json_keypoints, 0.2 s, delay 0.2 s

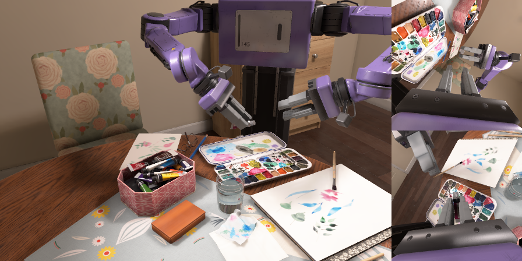R 595 37 156, -9 71 -70, 96 -13 -25, 17. L 565 139 186, 0 -91 -42, 20 -41 89, 24. Camera 1380 199 549, -83 -31 -46, -33 94 -4
{"right": {"points": [606.0, -48.4, 240.6, 577.8, 38.9, 161.0, 613.0, 34.3, 151.9]}, "left": {"points": [565.2, 247.5, 236.9, 569.7, 129.7, 205.5, 560.8, 147.9, 166.8]}}

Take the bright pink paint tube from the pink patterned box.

{"right": {"points": [594.2, -21.5, 239.9, 550.8, 63.1, 164.8, 584.4, 66.7, 157.3]}, "left": {"points": [565.3, 242.9, 233.5, 568.2, 125.0, 202.5, 561.6, 143.2, 163.3]}}
